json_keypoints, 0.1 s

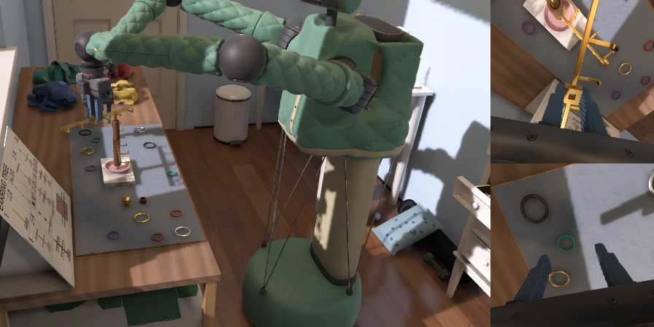R 840 -221 90, 1 0 -100, -100 0 -1, 62. L 863 129 271, -3 7 -100, -52 85 7, 21. Base. Camera 933 1677 973, -30 -82 -49, -95 30 8
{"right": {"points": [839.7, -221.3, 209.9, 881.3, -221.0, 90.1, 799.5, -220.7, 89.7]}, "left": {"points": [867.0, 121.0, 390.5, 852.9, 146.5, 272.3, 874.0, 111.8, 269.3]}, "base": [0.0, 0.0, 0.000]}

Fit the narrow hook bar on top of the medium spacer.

{"right": {"points": [840.1, -221.1, 209.5, 881.6, -220.9, 89.7, 799.9, -220.6, 89.3]}, "left": {"points": [864.3, 115.4, 403.8, 854.8, 130.0, 284.6, 868.3, 114.6, 283.4]}}
